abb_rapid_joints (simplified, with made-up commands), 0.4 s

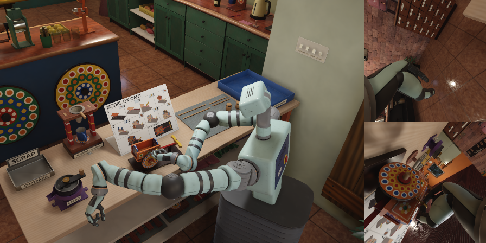R joints 93 7 -93 83 31 -116 64, 572 103 940, 82 -56 -6, 57 82 9, 1, tips 15 29 90, 16 48 91, 5 37 54. L joints 101 81 -100 57 113 -116 106, 500 628 995, -40 0 -92, -15 -99 7, 9, tips 12 -24 104, 13 -55 105, 6 -37 62. Torso joints 194. Base. Camera -123 1178 2088, 36 -71 -60, -88 -48 4
T_ROB_R: MoveAbsJ [93.5,6.8,-93.0,82.7,31.3,-115.7,64.4], v10, fine, tool0;
T_ROB_R: g_MoveTo 1.2;
T_ROB_R: Set_thumb [15.0,28.6,90.2];
T_ROB_R: Set_index [16.0,48.0,91.3];
T_ROB_R: Set_middle [5.3,36.8,54.2];
T_ROB_L: MoveAbsJ [100.7,81.5,-99.7,57.1,112.5,-115.6,105.6], v10, fine, tool0;
T_ROB_L: g_MoveTo 9.0;
T_ROB_L: Set_thumb [12.0,-24.0,104.1];
T_ROB_L: Set_index [12.9,-54.6,105.0];
T_ROB_L: Set_middle [5.7,-36.6,62.0];
Set_torso [194.0];
Set_base [0.0,0.0,0.0];

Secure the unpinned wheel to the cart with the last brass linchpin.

T_ROB_R: MoveAbsJ [93.3,-0.4,-101.3,69.3,22.7,-106.7,65.3], v150, fine, tool0;
T_ROB_R: g_MoveTo 0.0;
T_ROB_R: Set_thumb [15.5,32.1,88.9];
T_ROB_R: Set_index [16.4,44.9,89.9];
T_ROB_R: Set_middle [5.3,36.8,54.8];
T_ROB_L: MoveAbsJ [100.7,81.4,-99.8,57.2,112.6,-115.7,105.7], v10, fine, tool0;
T_ROB_L: g_MoveTo 9.2;
T_ROB_L: Set_thumb [12.0,-24.9,103.5];
T_ROB_L: Set_index [12.6,-55.1,105.4];
T_ROB_L: Set_middle [5.6,-36.5,62.0];
Set_base [-0.1,0.0,0.0];
